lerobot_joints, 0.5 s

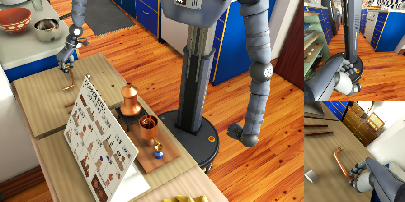R joints 23 85 -86 85 -53 -12 153, 337 -580 848, 1 0 -100, 98 -22 1, 6, tips 15 36 124, 25 57 126, 6 57 125, -10 43 56, -22 41 51. L joints 9 26 -38 27 70 -81 -119, 113 366 654, -58 21 -79, 33 94 1, 37, tips 15 -21 124, 21 -72 126, 4 -73 125, -13 -73 121, -28 -75 109. Torso joints 866. Base. Camera 1127 414 1758, -62 -36 -70, -50 87 0
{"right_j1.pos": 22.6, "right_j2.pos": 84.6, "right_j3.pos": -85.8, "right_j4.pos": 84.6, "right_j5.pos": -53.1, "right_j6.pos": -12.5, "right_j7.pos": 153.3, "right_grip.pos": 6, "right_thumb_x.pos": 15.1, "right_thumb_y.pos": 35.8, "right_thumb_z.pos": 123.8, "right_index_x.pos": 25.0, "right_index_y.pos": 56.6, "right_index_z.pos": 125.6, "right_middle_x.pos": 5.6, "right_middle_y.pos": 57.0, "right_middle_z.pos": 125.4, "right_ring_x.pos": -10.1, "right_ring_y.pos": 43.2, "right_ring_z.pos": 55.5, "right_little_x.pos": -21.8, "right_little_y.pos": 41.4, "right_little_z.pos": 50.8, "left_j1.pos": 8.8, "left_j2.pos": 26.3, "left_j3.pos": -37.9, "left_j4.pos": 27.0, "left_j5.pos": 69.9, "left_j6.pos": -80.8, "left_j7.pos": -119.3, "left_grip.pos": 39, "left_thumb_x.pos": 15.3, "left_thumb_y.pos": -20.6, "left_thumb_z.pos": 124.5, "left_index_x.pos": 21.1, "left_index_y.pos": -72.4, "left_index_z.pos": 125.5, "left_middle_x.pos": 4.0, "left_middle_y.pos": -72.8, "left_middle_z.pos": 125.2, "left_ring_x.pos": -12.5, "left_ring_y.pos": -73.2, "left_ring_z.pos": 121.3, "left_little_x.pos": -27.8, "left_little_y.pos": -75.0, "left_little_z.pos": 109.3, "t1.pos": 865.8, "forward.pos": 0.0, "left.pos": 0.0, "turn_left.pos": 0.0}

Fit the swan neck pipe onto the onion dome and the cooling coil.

{"right_j1.pos": 26.1, "right_j2.pos": 87.3, "right_j3.pos": -87.2, "right_j4.pos": 88.2, "right_j5.pos": -40.3, "right_j6.pos": -10.5, "right_j7.pos": 140.7, "right_grip.pos": 0, "right_thumb_x.pos": 17.4, "right_thumb_y.pos": 57.3, "right_thumb_z.pos": 115.3, "right_index_x.pos": 21.7, "right_index_y.pos": 43.7, "right_index_z.pos": 120.4, "right_middle_x.pos": 5.2, "right_middle_y.pos": 46.0, "right_middle_z.pos": 120.2, "right_ring_x.pos": -10.2, "right_ring_y.pos": 43.5, "right_ring_z.pos": 55.3, "right_little_x.pos": -21.4, "right_little_y.pos": 41.4, "right_little_z.pos": 50.8, "left_j1.pos": 8.8, "left_j2.pos": 26.3, "left_j3.pos": -37.9, "left_j4.pos": 26.8, "left_j5.pos": 69.9, "left_j6.pos": -80.7, "left_j7.pos": -119.4, "left_grip.pos": 39, "left_thumb_x.pos": 15.4, "left_thumb_y.pos": -20.5, "left_thumb_z.pos": 124.3, "left_index_x.pos": 21.0, "left_index_y.pos": -72.8, "left_index_z.pos": 125.2, "left_middle_x.pos": 4.1, "left_middle_y.pos": -73.0, "left_middle_z.pos": 125.3, "left_ring_x.pos": -12.5, "left_ring_y.pos": -73.2, "left_ring_z.pos": 121.3, "left_little_x.pos": -27.8, "left_little_y.pos": -75.1, "left_little_z.pos": 109.3, "t1.pos": 865.8, "forward.pos": 0.0, "left.pos": 0.0, "turn_left.pos": 0.0}
